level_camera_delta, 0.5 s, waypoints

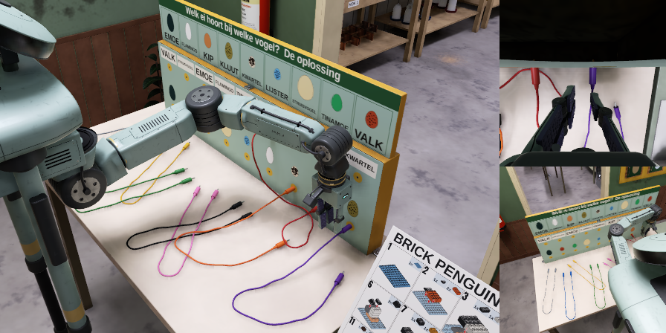R 202 833 935, 10 99 8, 64 0 -77, 26. Base. Camera 922, 0 58 82, 100 0 0

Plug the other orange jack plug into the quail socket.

R430550510492508510500 B500500500
